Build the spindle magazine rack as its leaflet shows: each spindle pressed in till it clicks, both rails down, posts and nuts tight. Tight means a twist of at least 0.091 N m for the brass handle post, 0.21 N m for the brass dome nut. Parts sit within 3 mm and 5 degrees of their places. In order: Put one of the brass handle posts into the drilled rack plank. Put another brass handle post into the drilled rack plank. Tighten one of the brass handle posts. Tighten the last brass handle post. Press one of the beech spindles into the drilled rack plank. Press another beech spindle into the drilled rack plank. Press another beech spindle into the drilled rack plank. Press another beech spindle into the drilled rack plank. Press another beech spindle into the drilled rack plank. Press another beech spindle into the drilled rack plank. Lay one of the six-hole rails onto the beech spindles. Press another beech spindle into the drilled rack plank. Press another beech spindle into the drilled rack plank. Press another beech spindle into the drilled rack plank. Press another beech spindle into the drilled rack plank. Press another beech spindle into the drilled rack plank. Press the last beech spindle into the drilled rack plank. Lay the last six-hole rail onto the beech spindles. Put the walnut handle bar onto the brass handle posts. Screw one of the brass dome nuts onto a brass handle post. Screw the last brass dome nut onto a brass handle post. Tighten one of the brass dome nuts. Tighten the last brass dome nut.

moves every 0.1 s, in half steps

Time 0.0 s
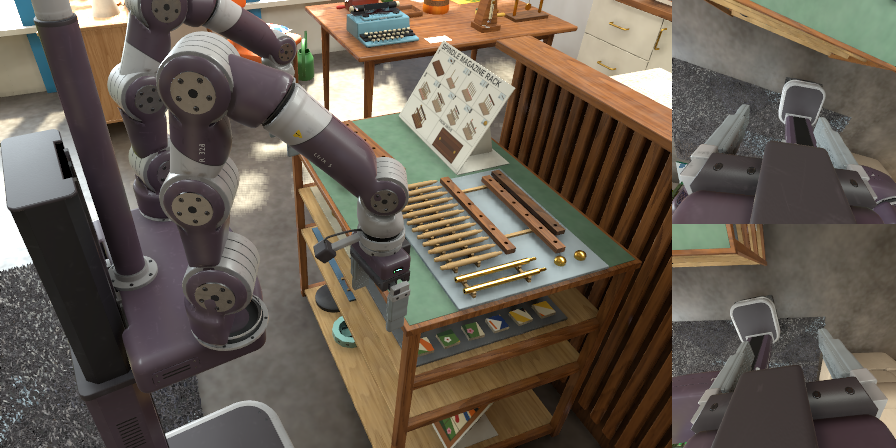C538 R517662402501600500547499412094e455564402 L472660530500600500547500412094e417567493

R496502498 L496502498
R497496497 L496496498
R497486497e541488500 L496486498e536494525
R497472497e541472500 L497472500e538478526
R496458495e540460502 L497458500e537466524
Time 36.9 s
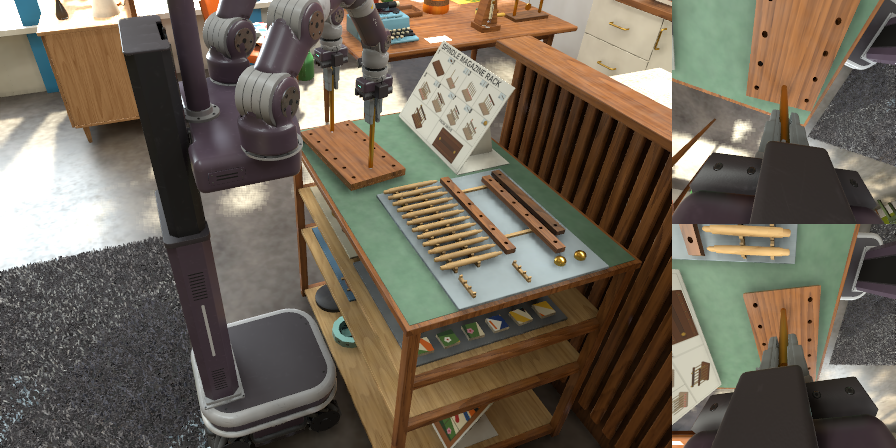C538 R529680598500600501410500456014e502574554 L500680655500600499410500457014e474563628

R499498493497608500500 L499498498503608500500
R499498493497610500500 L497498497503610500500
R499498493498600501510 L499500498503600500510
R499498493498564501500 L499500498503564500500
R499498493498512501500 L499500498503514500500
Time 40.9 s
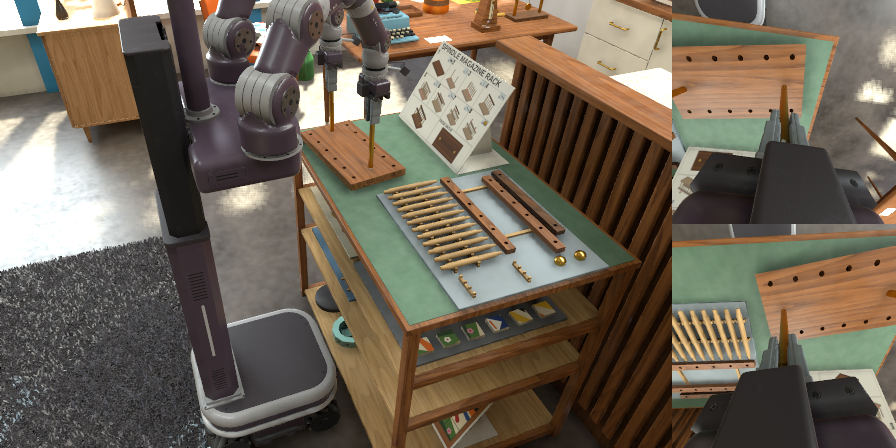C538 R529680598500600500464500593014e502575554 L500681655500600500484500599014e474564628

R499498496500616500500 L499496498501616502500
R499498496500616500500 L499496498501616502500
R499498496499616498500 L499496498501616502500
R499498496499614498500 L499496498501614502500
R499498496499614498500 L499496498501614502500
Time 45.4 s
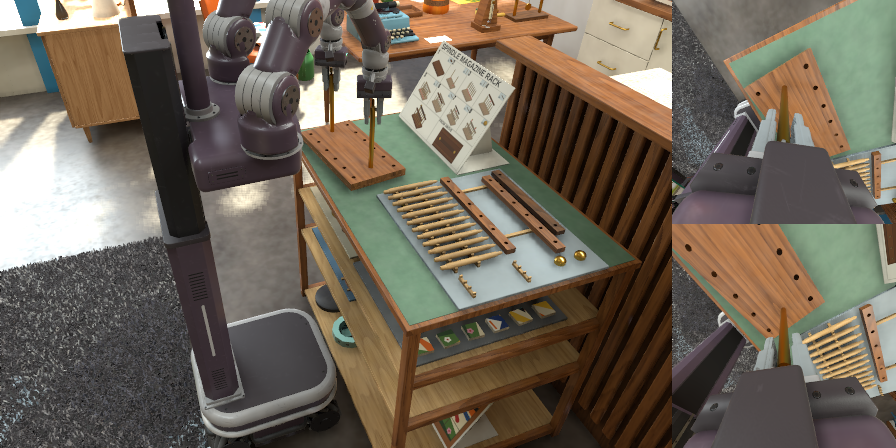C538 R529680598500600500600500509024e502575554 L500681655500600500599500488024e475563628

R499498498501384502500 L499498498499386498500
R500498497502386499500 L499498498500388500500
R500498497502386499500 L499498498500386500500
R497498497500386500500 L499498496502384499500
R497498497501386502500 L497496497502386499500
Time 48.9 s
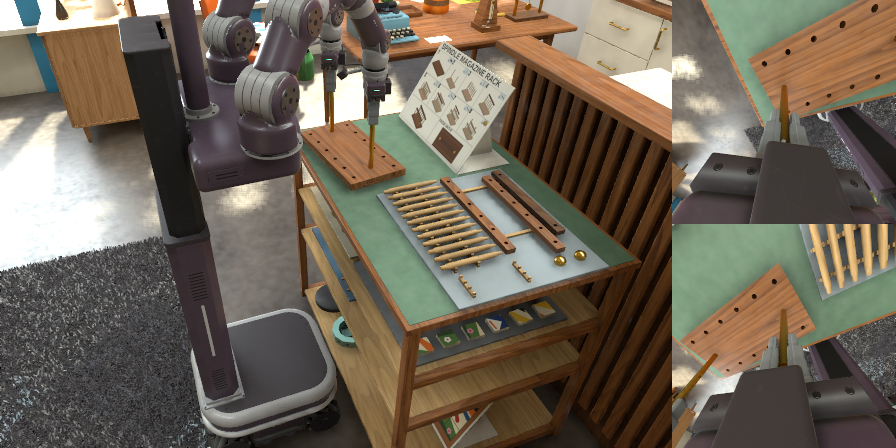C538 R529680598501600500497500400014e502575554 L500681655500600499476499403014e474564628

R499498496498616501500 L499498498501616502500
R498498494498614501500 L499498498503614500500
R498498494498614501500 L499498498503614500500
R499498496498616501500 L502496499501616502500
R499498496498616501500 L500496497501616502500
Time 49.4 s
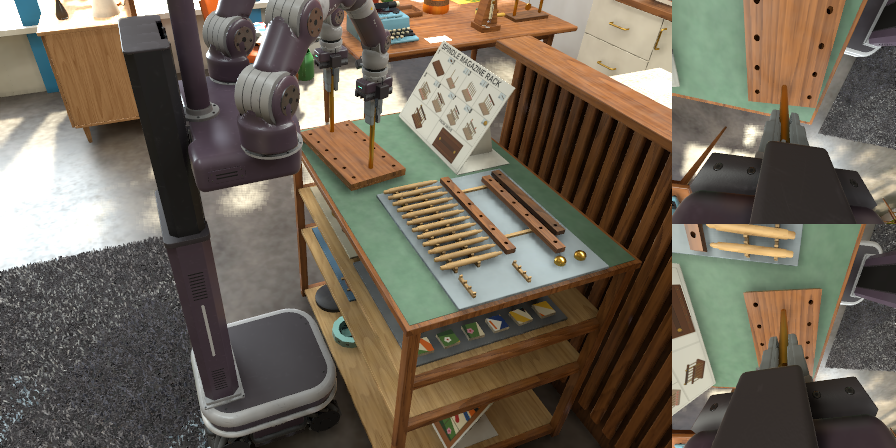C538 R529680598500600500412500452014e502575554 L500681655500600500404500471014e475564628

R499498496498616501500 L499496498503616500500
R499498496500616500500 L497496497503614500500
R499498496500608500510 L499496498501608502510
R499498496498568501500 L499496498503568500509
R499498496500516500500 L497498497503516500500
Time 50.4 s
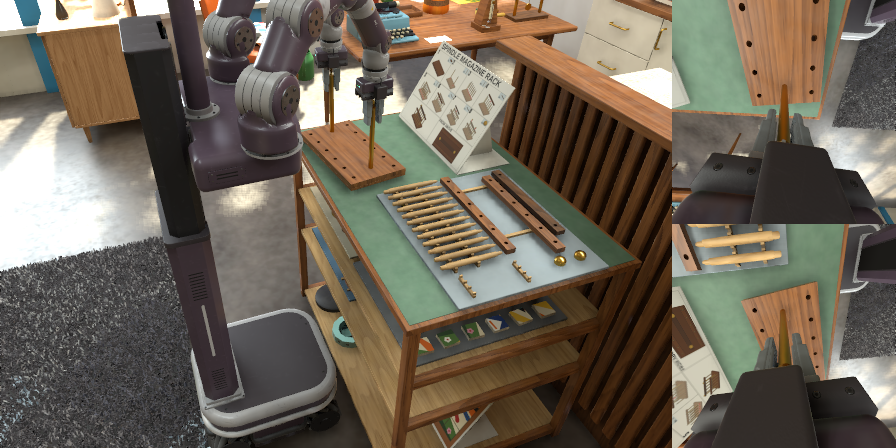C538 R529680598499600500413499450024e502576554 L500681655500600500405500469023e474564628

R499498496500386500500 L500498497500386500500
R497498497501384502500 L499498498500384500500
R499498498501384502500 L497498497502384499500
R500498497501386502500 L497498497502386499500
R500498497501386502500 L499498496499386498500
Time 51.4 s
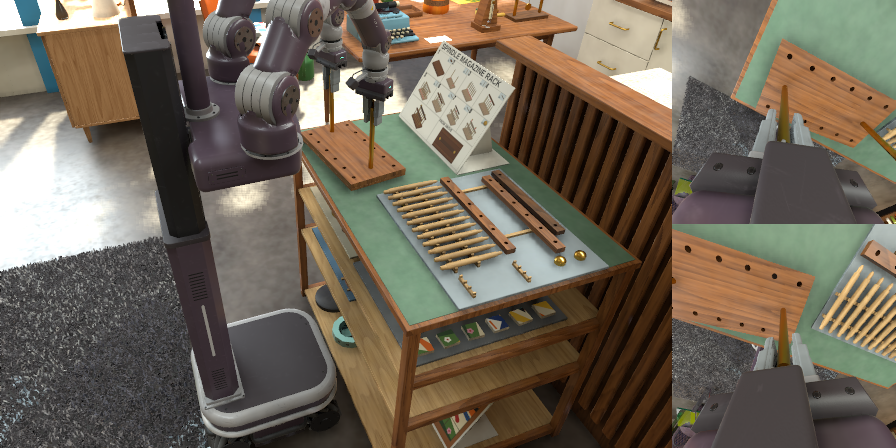C538 R529680598500600500586500449024e502575554 L500681655500600500573500432023e474564628

R497498497500386500500 L500498497502386499500
R499498498500386500500 L497498497499386498500
R499498498501386502500 L497498497499386498500
R499498498501384502500 L499498498502384499500
R499498498502386499500 L500498497502386499500
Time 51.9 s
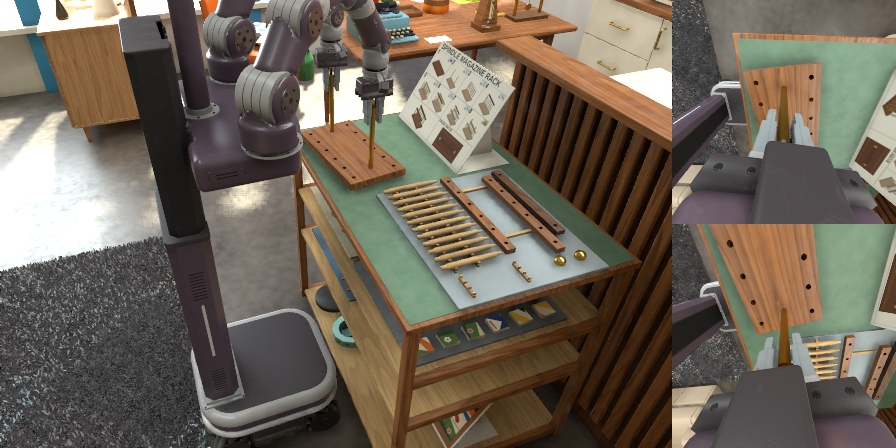C538 R529680598500600500588500548024e502575554 L500681655500600500596500528023e474564628

R499498496502386499500 L500496497500386500500
R499498496500386500500 L499496498499386498500
R499498498500384500500 L499498498502384499500
R499498498501386502500 L497498497502386499500
R499498498501386502500 L497498497502386499500
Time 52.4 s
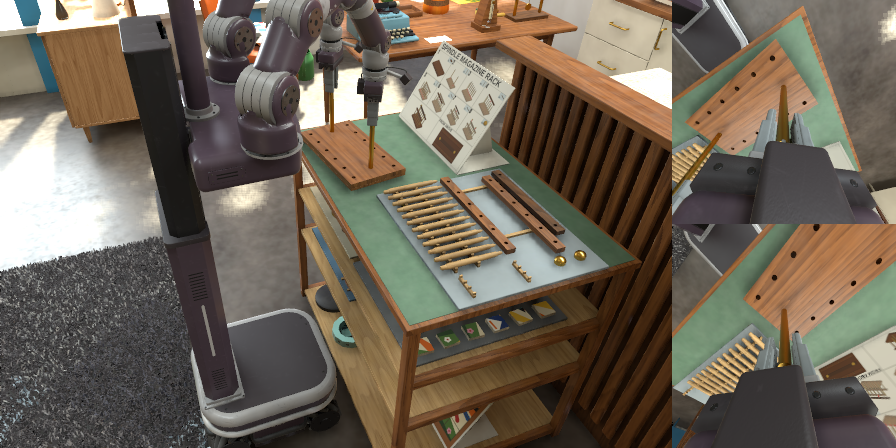C538 R529680598500600500514500599024e502575554 L500681655500600500535500594023e474564628

R499498496501384502500 L499498498500384500500
R497498497502386499500 L500498497500386500500
R497498497502394499500 L500496497502394499500
R499498498500432500500 L497496497502432499500
R500498497501474502500 L497498497500474500500
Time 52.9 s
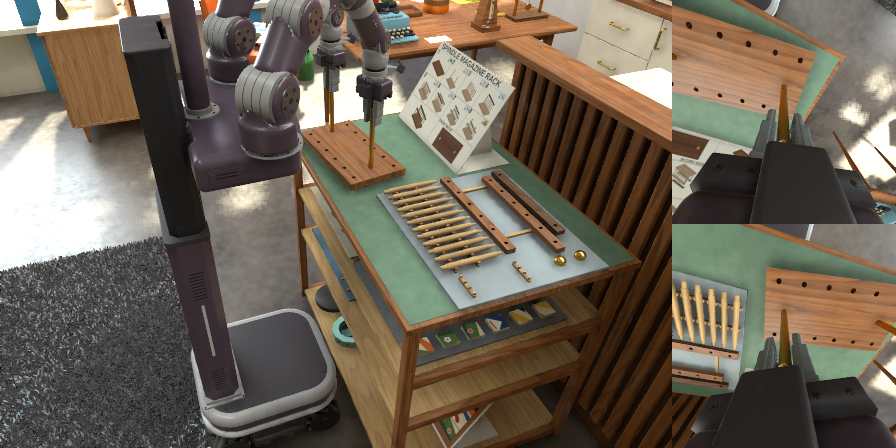C538 R529680598500600500429500571024e502575554 L500681655500600500446500584023e474564628

L499498498500496500500
R497498497500500500500
R497498497
hold
R499498498500508500476 L497498497500508500477
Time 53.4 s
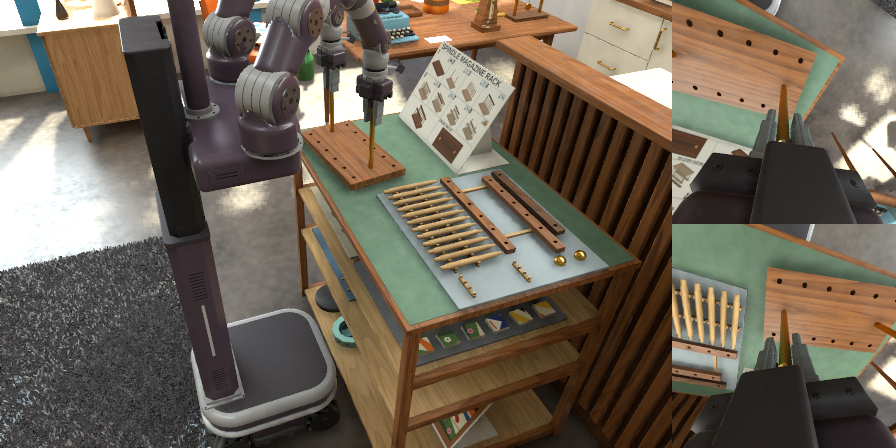C538 R529680598500600500429500571024e502575554 L500681655500600500446500584022e474564628

R500498497500546500500 L499498496500546500500
R500498497500588500500 L499498498500588500500
R500498497499612498500 L499498498500610500500
R500498497499618498500 L499498498501616502500
R502498496499616498500 L499498498501616502500
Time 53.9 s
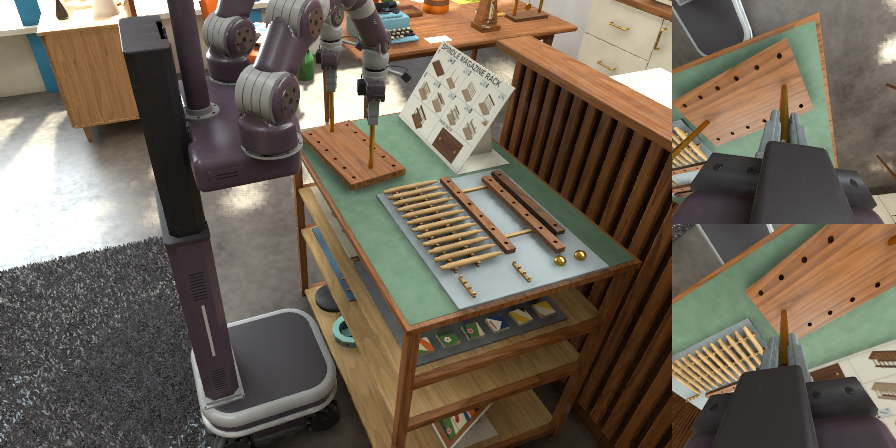C538 R529680598499600501504500600014e502575554 L500681655500600500526500597014e474564628

R501498494499616498500 L499498498501616502500
R501498494499616498500 L499498498501616502500
R501498494499616498500 L499498498501616502500
R501498494497618500500 L499498498501616502500
R501498494497618500500 L499498498503614500500
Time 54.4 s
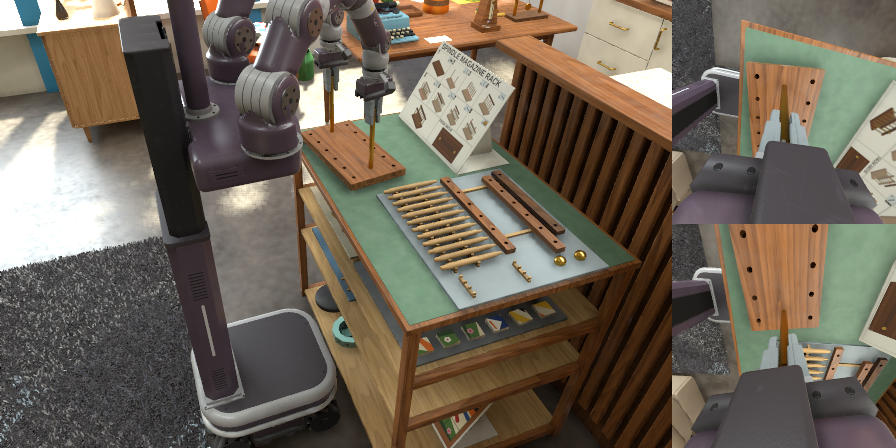C538 R529680598500600501589499546014e502575554 L500681655500600499596500526014e474564628

R499498493496618498500 L500498500503616500500
R499498493497614500500 L500498500501614502500
R499498493496614501500 L500498500503614500500
R499498493496614501500 L500498500503614500500
R498498494496618501500 L500498500503616500500
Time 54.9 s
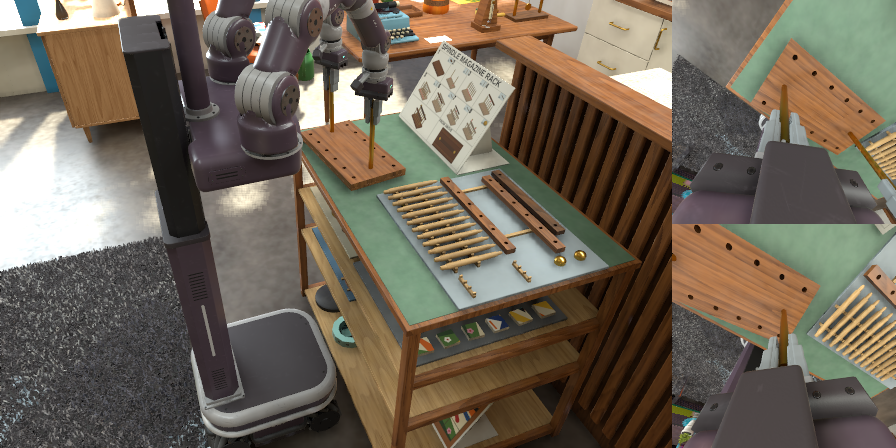C538 R529680598501600501585500448014e502575554 L500681655500600499572500431014e474564628

R498498494496616501500 L500498500502616499500
R498498494497618503500 L500498500502616499500
R498498494498616501500 L502498499502616499500
R498498494498616501500 L502498499502616499500
R498498494498616501500 L502498499502614499500
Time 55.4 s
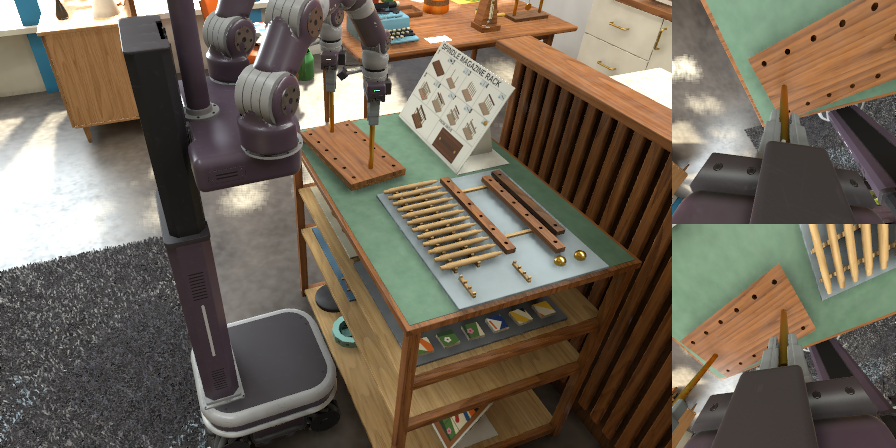C538 R529680598501600501498501400014e502575554 L500681655500600500476499403014e474564628

R496498495498616501500 L502498499502614499500
R496498495498616501500 L500498497500616500500
R496498495498614501500 L500498497500614500500
R497498497498618501500 L500498497500616500500
R497498497498614501500 L500498497500614500500
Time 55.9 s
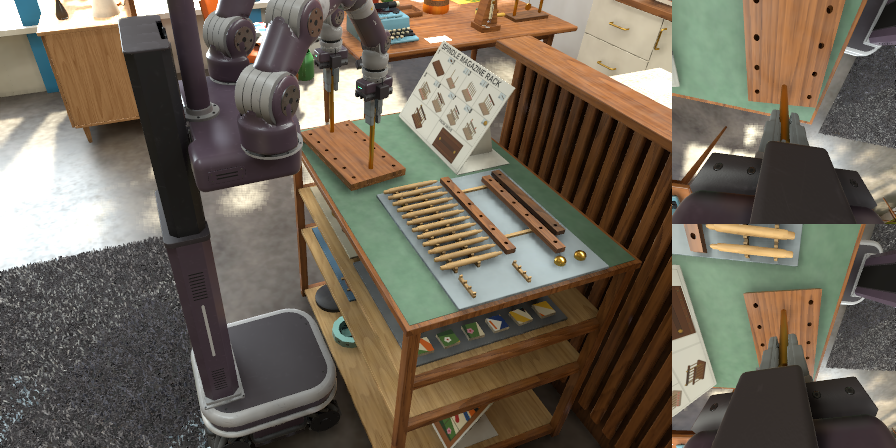C538 R529680598501600500412501452014e502575554 L500681655500600500404500471014e474564628

R497498497498614501500 L500498497500614500500
R497498497498616501500 L500498497500616500500
R497498497500606500510 L500498497500606500510
R499498496500566500500 L499498498500566500500
R499498496500514503500 L497498497500516500500
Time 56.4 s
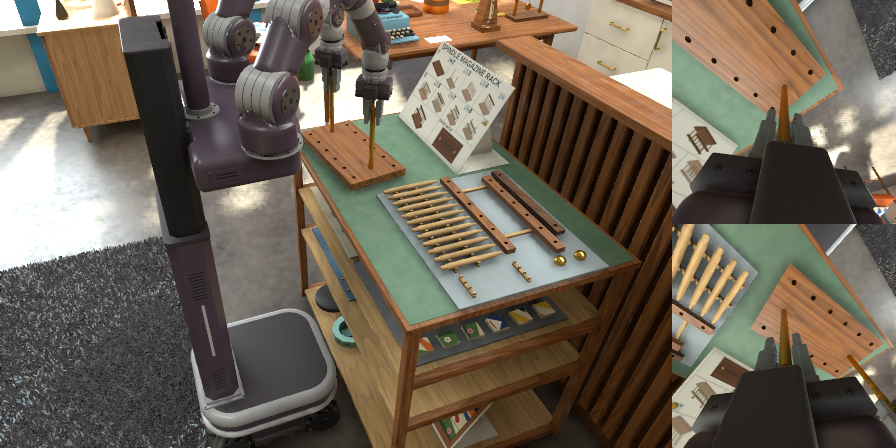C538 R529681598500600500405500531024e502575554 L500681655500600500413500550024e474564628

R499498498500456503500 L497498497502456499500
R499498498500410500500 L497498497502410499500
R497498497502388499500 L499498498500388500500
R497498497501386502500 L499498498500386500500
R499498498501384502500 L500498497500384500500
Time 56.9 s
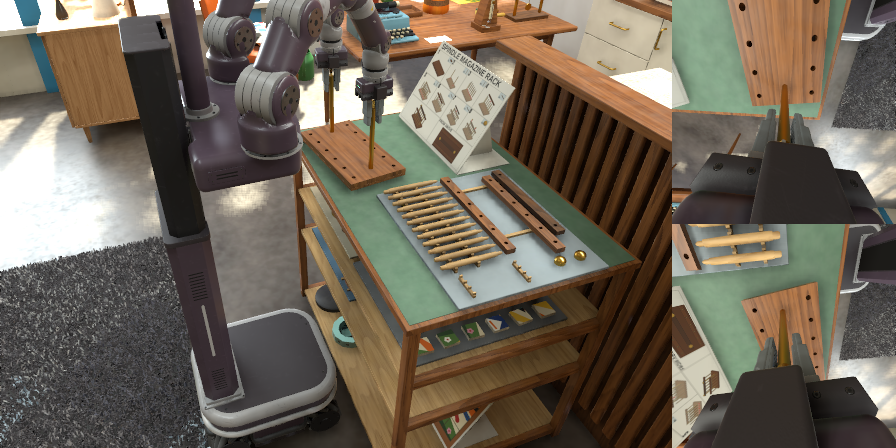C538 R529680598499600500413499450024e502576554 L500681655500600500405500470024e474564628

R500500497500386500500 L499498496500386500500
R499500496500384500500 L497498497500384500500
R497498497501384502500 L497496497500384500500
R497498497501386502500 L499496498500386500500
R500498497500384500500 L500498497502384499500
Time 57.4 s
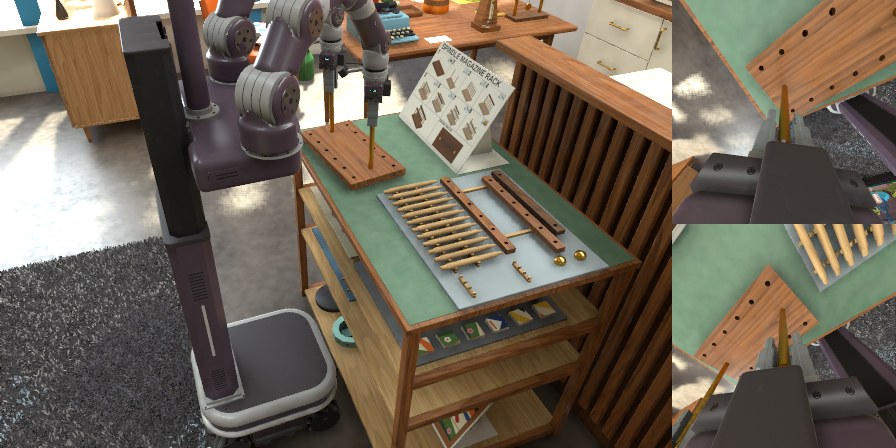C538 R529681598500600500499500400024e502576554 L500681655500600500478500402024e474564628

R500498497500386500500 L500498497502386499500
R499498498501386502500 L497498497500386500500
R497498497501384502500 L497498497499384498500
R497498497500386500500 L497498497499386498500
R497498497500384500500 L497498497500384500500
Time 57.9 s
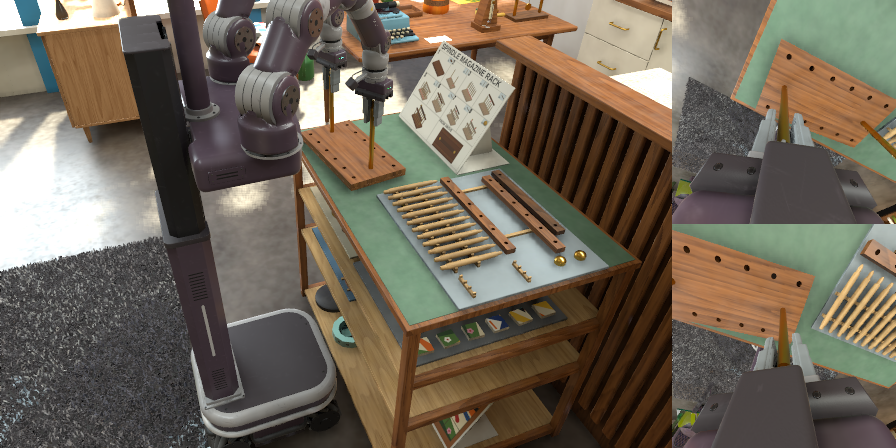C538 R529681598500600500585500448024e502576554 L500681655500600500573500431024e474564628

R499498498500384500500 L499498498500384500500
R500498497501384502500 L500498497502384499500
R500498497501386502500 L500498497502386499500
R499498496501386502500 L499498496500386500500
R497498497502386499500 L497498497499386498500
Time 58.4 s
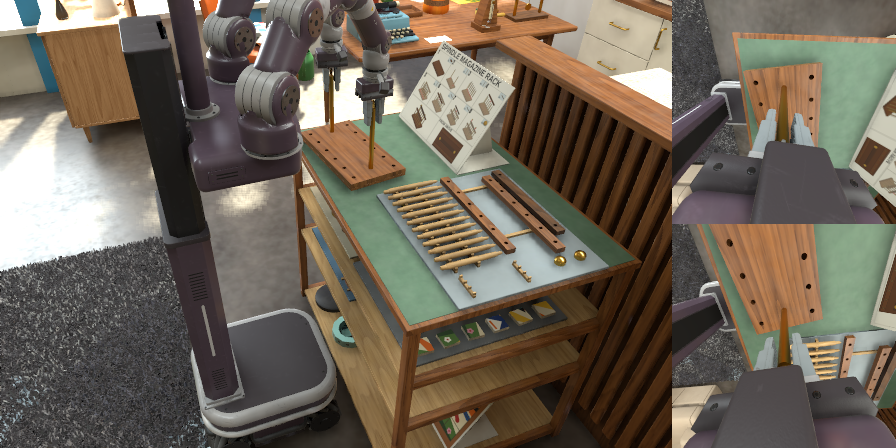C538 R529681598500600500592500539024e502576554 L500681655500600500598500518024e474564628

R499498498502386499500 L499498498500386497500
R499498498500384500500 L499498498502384499500
R499498498500384500500 L497498497500384500500
R499498498501386502500 L499498496500386500500
R497498497501386502500 L500496497502386499500
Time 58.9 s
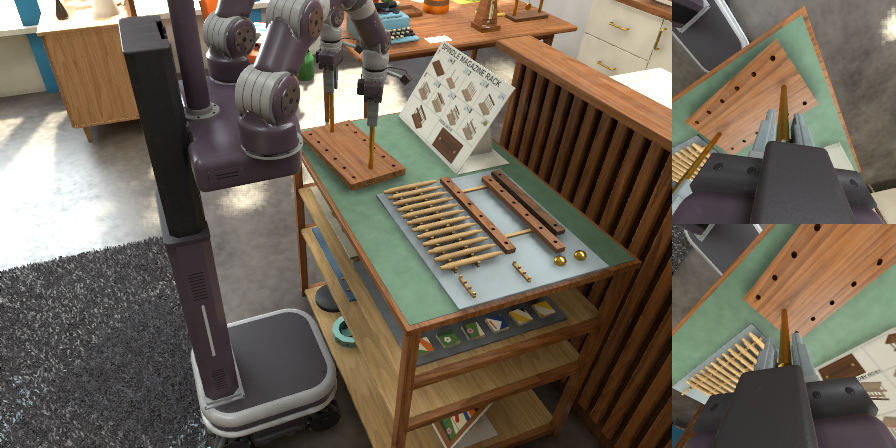C538 R529681598500600500503500600024e502576554 L500681655500600500524500597024e474564628

R499498496501386502500 L499496498502386499500
R499498496502388499500 L497498497500388500500
R499498498502392499500 L497498497500392500500
R499498498500432500500 L499498498502432499500
Re505494503 L499498498502472499500e505496506
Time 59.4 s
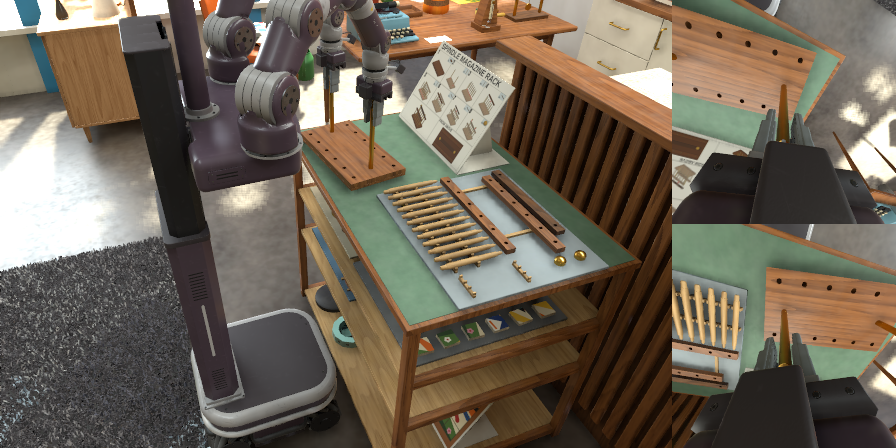C538 R529681598500600500429500570024e502576554 L500681655500600501445500584024e474564628

R499498496501496502500
L500498497
hold
R499498498
hold
R499498498500526500476 L499498498500526500476
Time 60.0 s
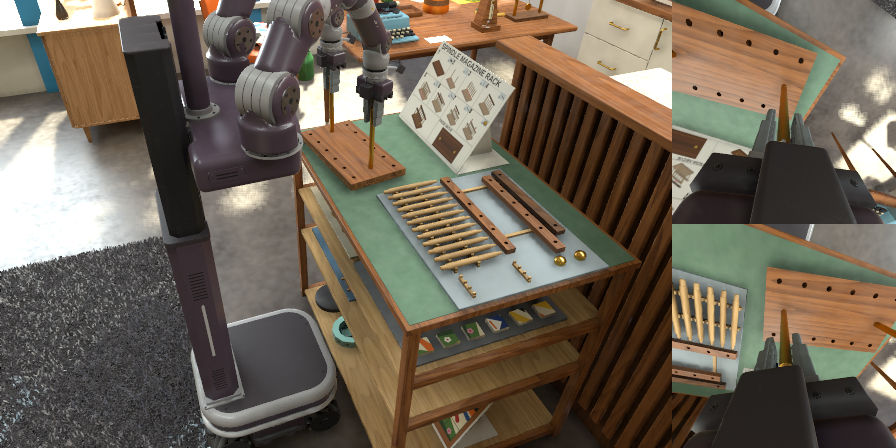C538 R529681598499600500429499570024e503575554 L500681655500600501445500584024e475564628

R497498497499570498500 L499498498500570500500
R499498496499602498500 L497498497500602500500
R499498496499612498500 L499498498501612502500
R499498496499614498500 L499498498501614502500
R499498496499616498500 L499498498501616502500
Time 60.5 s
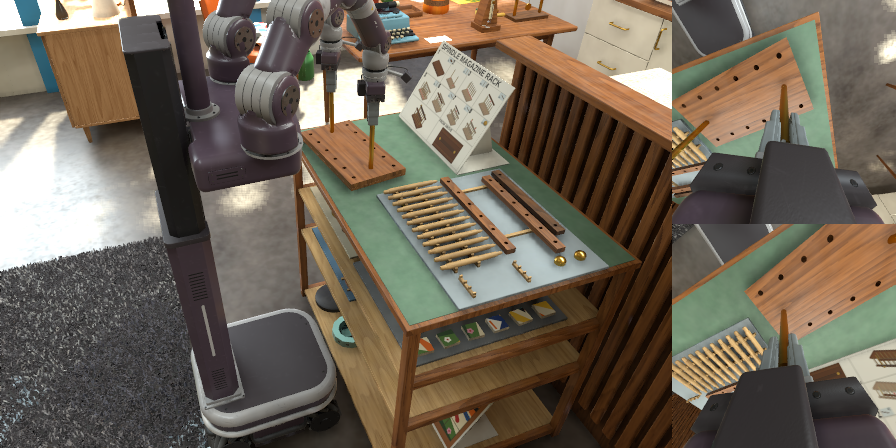C538 R529681598500600501505499600014e503575554 L500681655501600500525500597014e475564628

R499498496499614498500 L499498498501616502500
R499498496499616498500 L497498500501618502500
R501498494497616500500 L497498500501616502500
R501498494497616500500 L497498500501616502500
R499498496496614498500 L498498501501616502500
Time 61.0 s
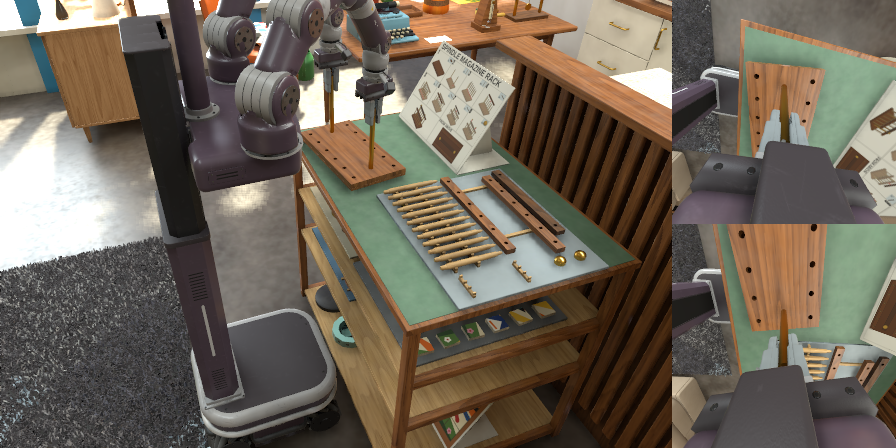C538 R529681598500600501589499546014e502575554 L500681655501600499596500527014e475564629

R499498496497614500500 L500498500503616500500
R498498494497612500500 L500498500503614500500
R498498494497614500500 L500498500503616500500
R498498494496614501500 L500498500503614500500
R498498494497614503500 L500498500503614500500
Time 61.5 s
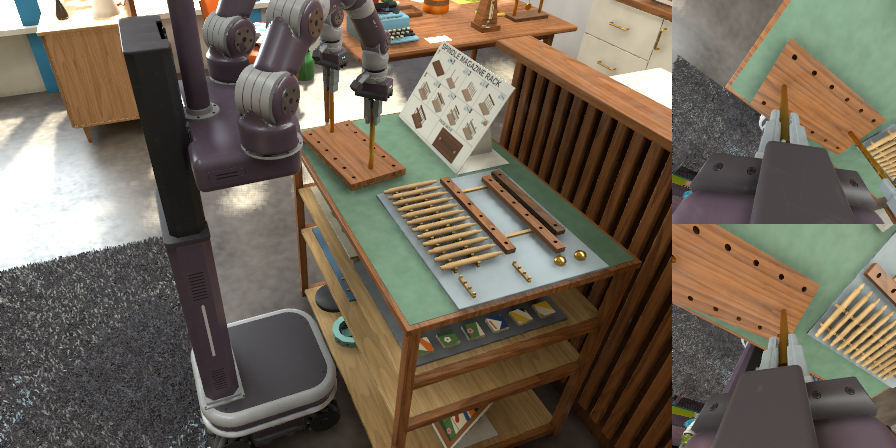C538 R529681598501600501584500446014e502575554 L500682655500600499572499430014e475564629

R498498494498614501500 L500498500503614500500
R498498494498616501500 L500498500503618500500
R498498494498614501500 L500498500502616499500
R498498494498614501500 L502498499502614499500
R498498494498614501500 L502498499502614499500
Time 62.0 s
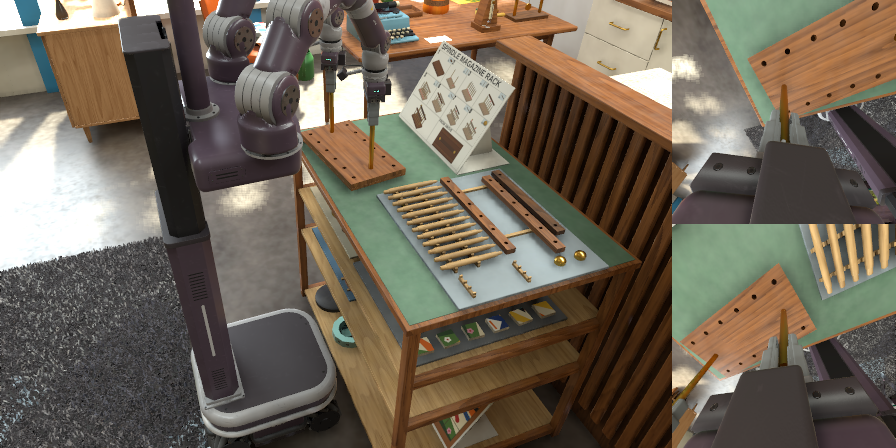C538 R529681598501600501497501400014e502575554 L500682655499600499476499403014e475564628

R497498497498614501500 L502498499502614499500
R497498497498614501500 L502498499502614499500
R497498497498616501500 L500498497502616499500
R500498497500462500500 L497498497500462500500
R500498497
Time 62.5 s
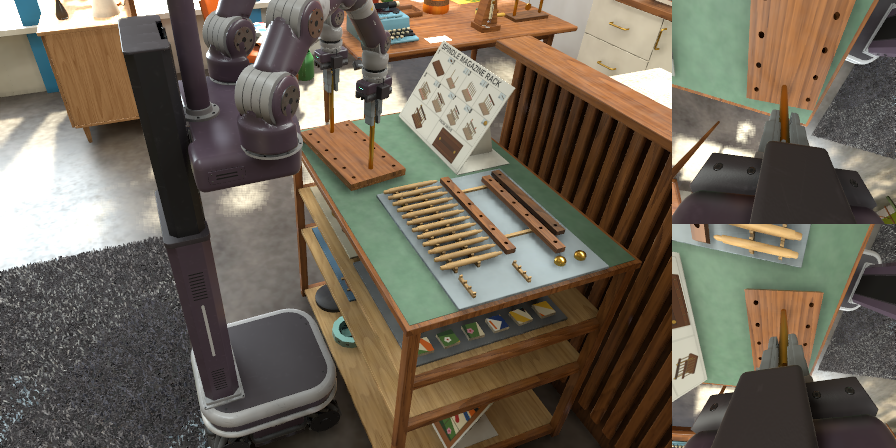C538 R529681598501600500435501424014e502575554 L500682655500600500421500439014e475564628

hold
hold
hold
R500498497500510500500 L499498498500510500500
R500498497500520500500 L499498498500522500500
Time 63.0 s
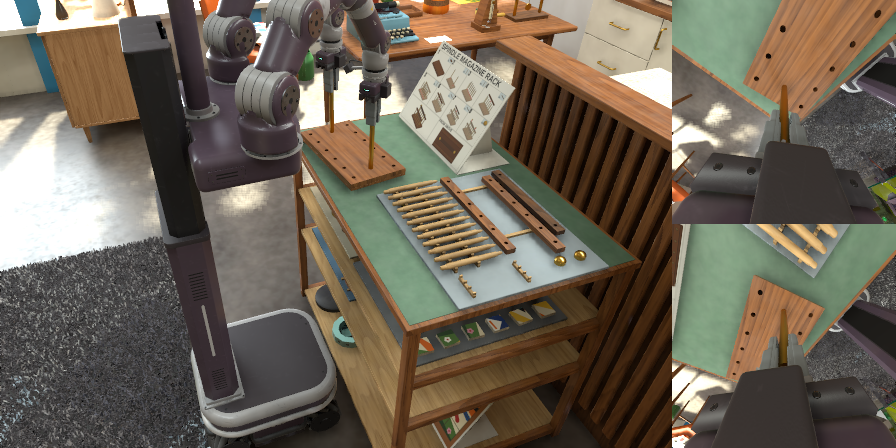C538 R529681598501600500450501413014e502575554 L500682655500600500434500425014e475564628

R500498497500526500500 L497498500500528500500
R500498497500526500500 L497498500500526500500
R500498497500516500500 L497498500500518500500
hold
hold
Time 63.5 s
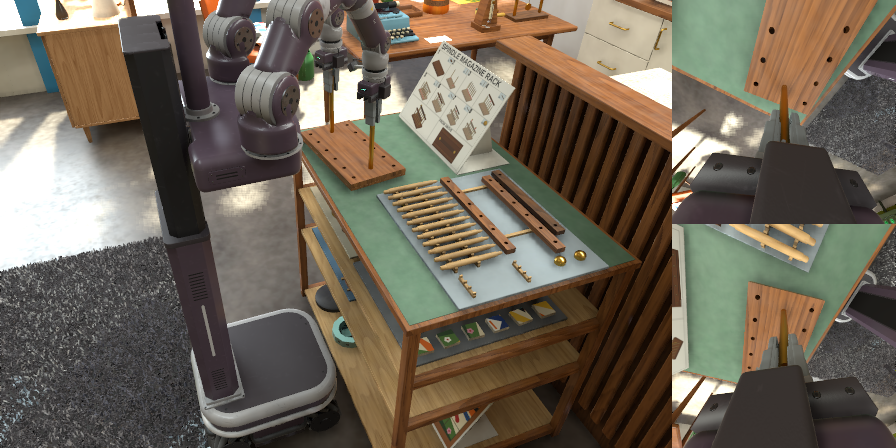C538 R529681598501600500437501422014e502575554 L500682655500600500422500437014e475564628

R500498497500508500500 L497498500500506500500
R500498497500516500500 L497498500500510500500
R500498497500520500500 L497498500500512500500
R500498497500518500500 L497498500500512500500
R500498497500512500500
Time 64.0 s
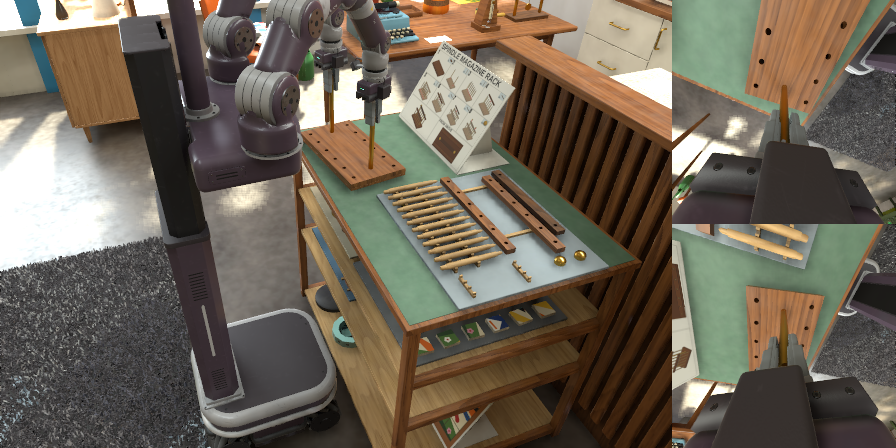C538 R529681598500600500428501431014e502575554 L500682655500600500418500443014e475564628

hold
hold
R499498498 L499498498500500500500
hold
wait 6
R499498498500500500520 L499498498500500500520
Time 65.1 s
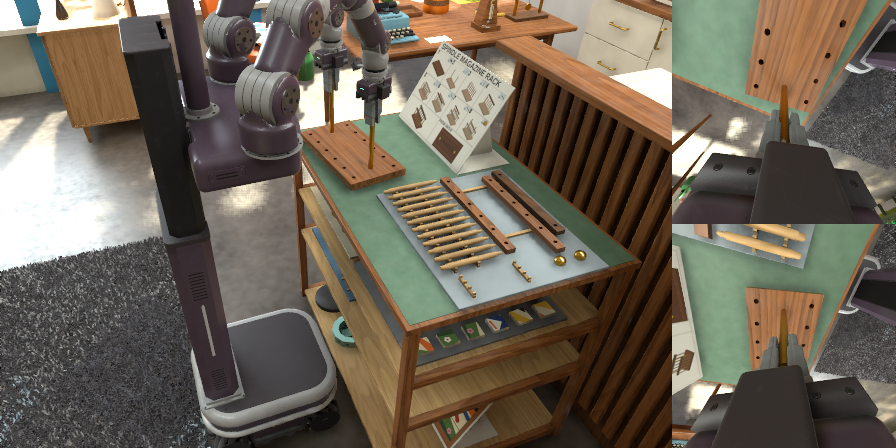C538 R529681598501600500426501432014e502575554 L500682655500600500418500443015e475564628

hold
hold
hold
hold
R499486496500494500500 L499498496502472499500
R499466496500484500500 L499498498502428499500
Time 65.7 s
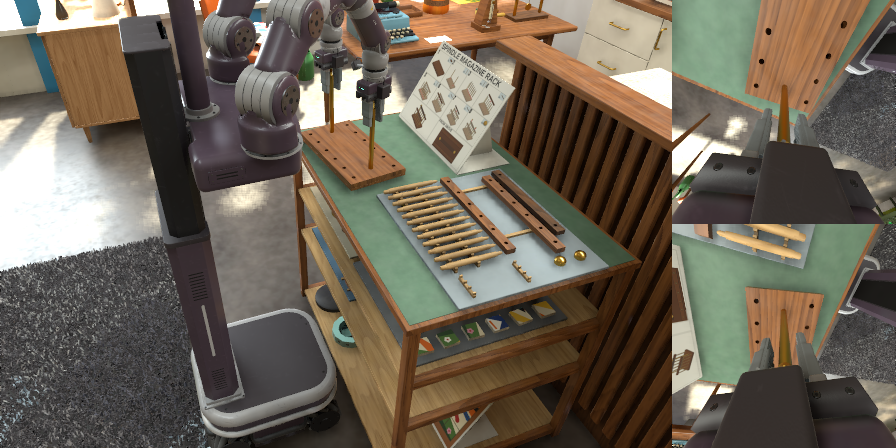C538 R529680598500600500427500431034e502575554 L500682655500600500422500438034e475564628

R499444496501474502500 L497498500500396500500
R499430496501468502500 L497498500500386500500
R501422494498464501500 L499498498500384500500
R502420490498464501500 L499498496500386500500
R513442469500464500500 L499498496500386500500
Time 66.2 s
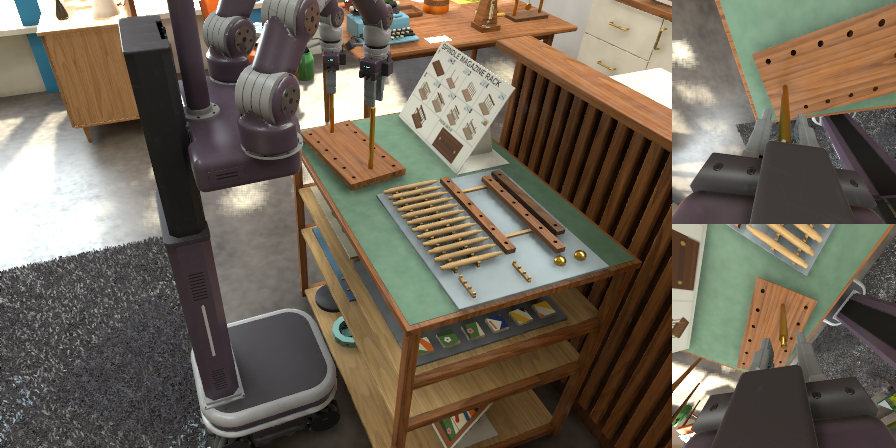C538 R529663597500600500450500414034e500565548 L500682655500600500509500400034e475564629

R531476437500468500487 L499496496502386499500
R542520425498468501500 L499496496502386499500
R546556435498468501500 L500498497500386500500
R542580453500466500500 L499500498500386500500
R539588466500464500500 L497498500500386500500
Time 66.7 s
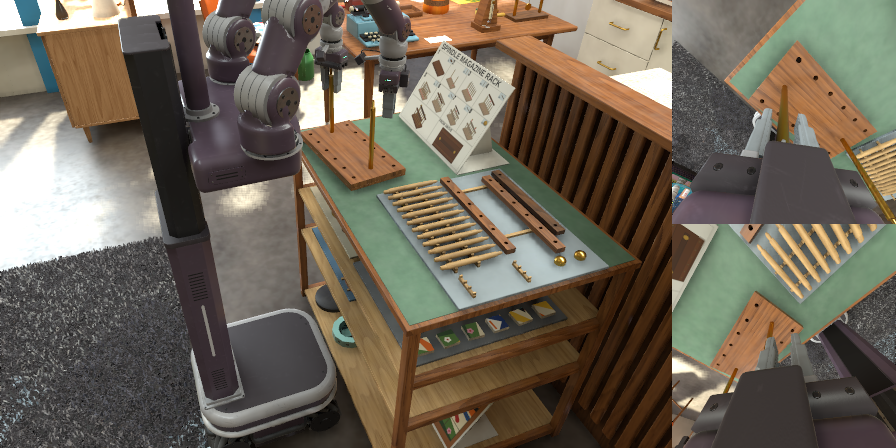C538 R540670583499600500478500403021e506565543 L500682655499600500590501457034e475564628

R539588472499462498500 L499484498500408500500
R537590470500462497500 L497464497500442500500
R537590470502464499500 L497442497502462499500
R537588470502464499500 L499424496502464499500
R531588475502464499500 L504416492500464500500
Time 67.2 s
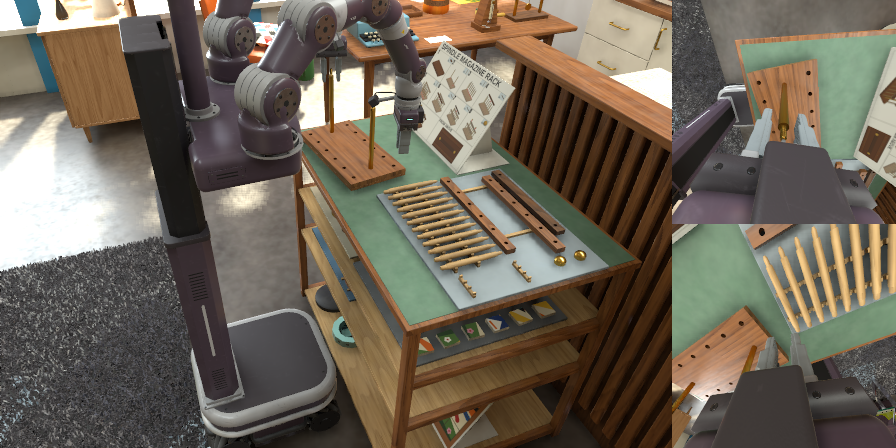C538 R550693576499600500511500401021e518582545 L500671655500600500599500513034e471557624

R523586481502462499500 L512414486498464501500
R514580489500470497500 L532436467498466501500
R508570494500480497500 L561466441500472500500
R503548497 L571492432500480500500
R500522497502498499500 L565500437499484498500
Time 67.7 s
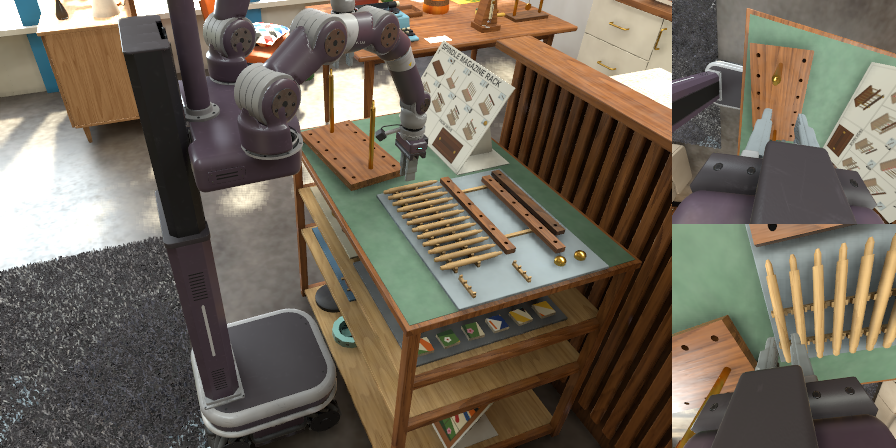C538 R553712573499600499533499406021e523598546 L511658645499600500592501540034e472551614

L543502455499490498500
R497496500 L518500478
hold
hold
R499502498
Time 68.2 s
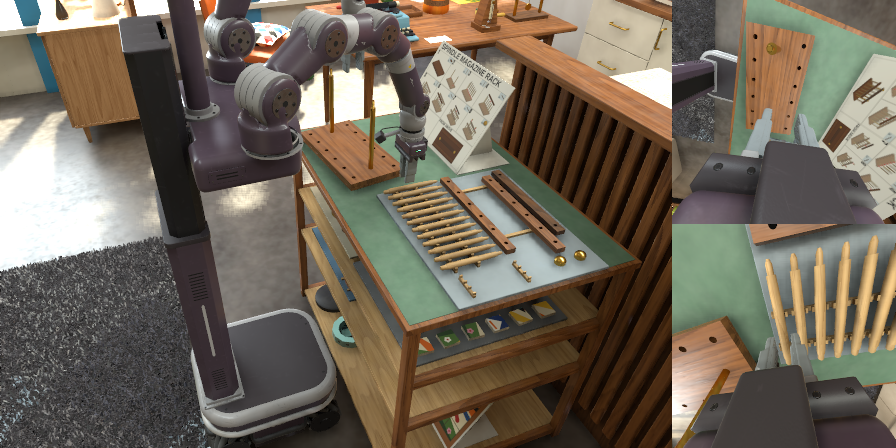C538 R553713573500600500533500406021e523598546 L516659640500600500590500544034e475552612

R498522501
R497540503502500499500
R496542501
R497532500
R499524498
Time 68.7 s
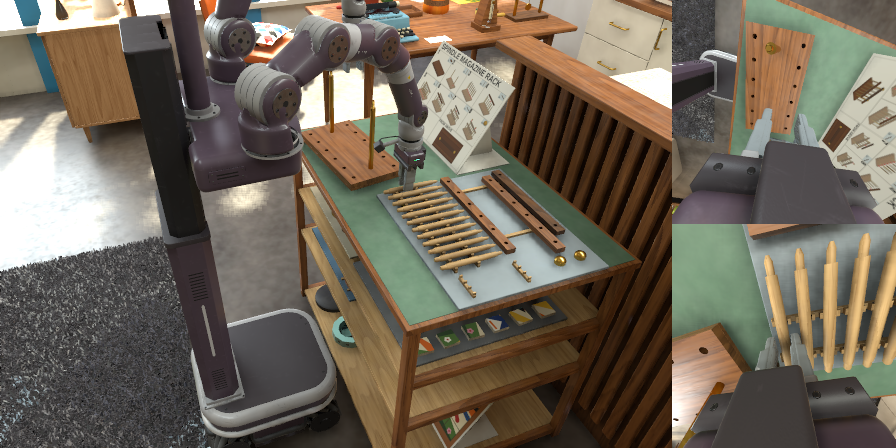C538 R553721574500600500533500406021e524605547 L517659640500600500590500544034e475552612

R499520498
R499512496
hold
hold
R499498498500500500479
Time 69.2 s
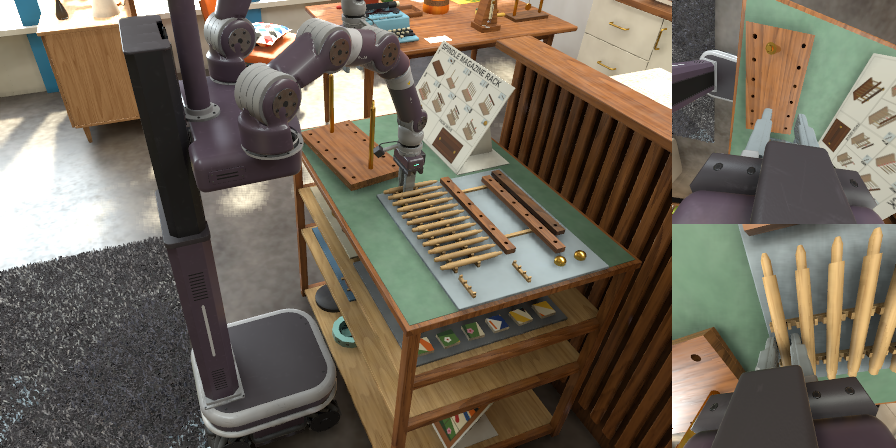C538 R553724574500600500533500406021e524608548 L517659640500600500590500544034e475552612

hold
hold
hold
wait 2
R499472498502500499500 L512500483
R500450500505500496500 L526502469
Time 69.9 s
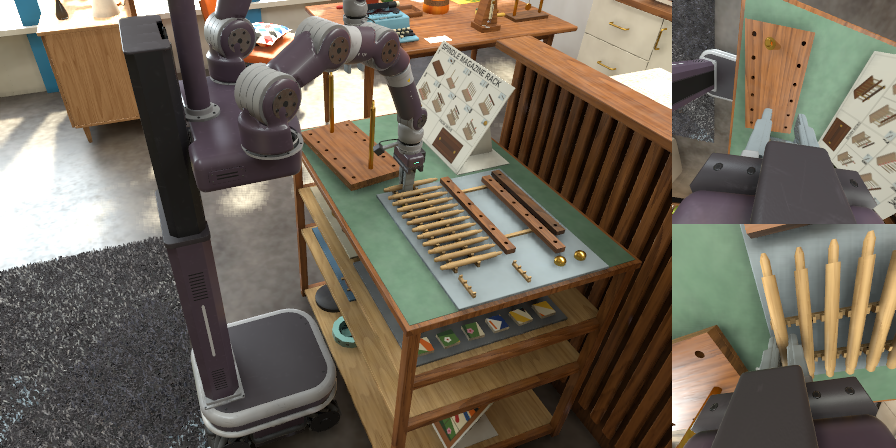C538 R553722574501600500533500406014e524606547 L517659639500600500590500543034e475552612

R501452502511496488500 L537504457
R504470502518492478500 L542504451
R505478503522490472500 L544508447
R505478503523492471500 L543510445
R505478503523492471500 L542512443
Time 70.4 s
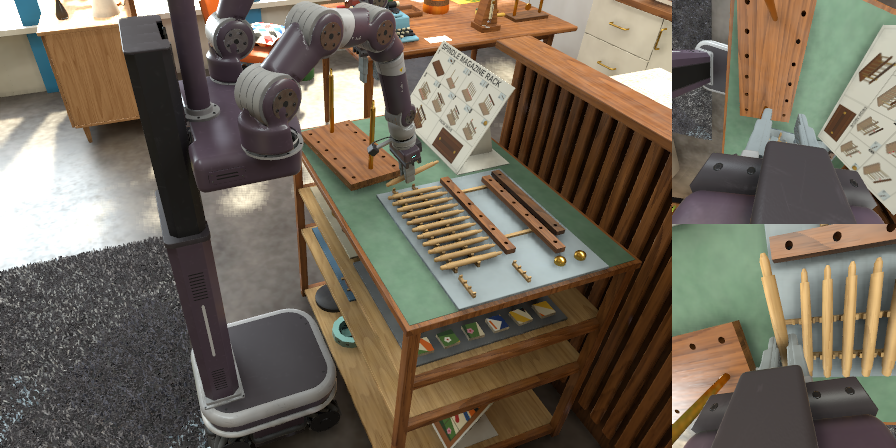C538 R554713575521596519540509409014e520595545 L530661625499600500590501544034e482555607

R507478502523492471500 L540516445
R508478504522492470500 L539520443
R508476504521492468500 L536522443
R507476502521492468500 L533524442
R507476502521492468500 L532526444
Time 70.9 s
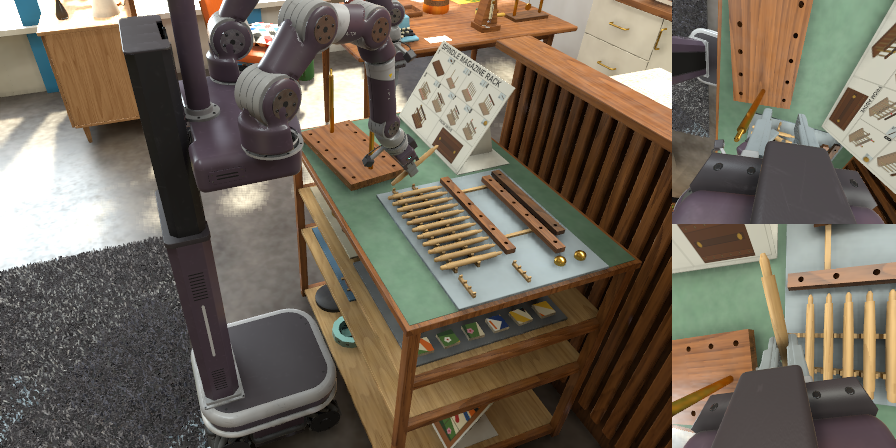C538 R557707576543582538550513415014e517593542 L539668611499600500590501544034e490560600

R507476502521494468500 L531526442
R507474502521494468500 L532524444
R507474502521494468500 L533526442
R508474501519494467500 L533526442
R507474499519496467500 L533526442
